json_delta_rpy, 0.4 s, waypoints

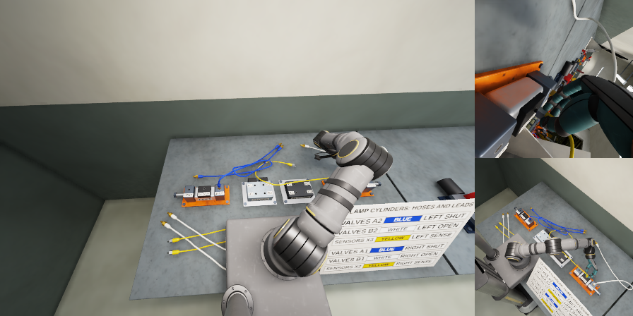R 323 -381 936, -89 -20 -40, 27 -96 -10, 7, tips 13 28 104, 20 48 105, 5 48 105. Base. Camera 12 155 1543, 59 -3 -81, -6 -100 0

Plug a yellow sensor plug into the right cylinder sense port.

{"arm": {"position": {"x": -2.6, "y": -0.4, "z": -7.3}, "rotation": {"roll": 0.2, "pitch": 0.1, "yaw": 0.0}, "grip": 0.00, "thumb": {"thumb_x": 5.4, "thumb_y": 23.0, "thumb_z": -9.5}, "index": {"index_x": -1.9, "index_y": -9.6, "index_z": -3.8}, "middle": {"middle_x": -0.2, "middle_y": -9.4, "middle_z": -4.8}}, "base": {"forward": -0.1, "left": -0.1, "turn_left": 0.0}}
